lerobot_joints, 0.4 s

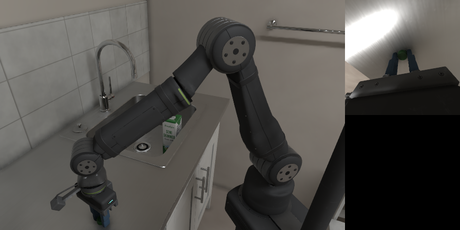R joints -84 34 88 0 58 140, 78 529 182, 0 0 -100, 83 55 0, 26. Camera -414 509 783, 80 -32 -50, -36 -93 0
{"j1.pos": -83.7, "j2.pos": 34.2, "j3.pos": 88.2, "j4.pos": 0.1, "j5.pos": 57.9, "j6.pos": 140.1, "grip.pos": 24}

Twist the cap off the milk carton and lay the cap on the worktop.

{"j1.pos": -83.7, "j2.pos": 34.2, "j3.pos": 88.2, "j4.pos": 0.1, "j5.pos": 57.9, "j6.pos": 140.1, "grip.pos": 37}
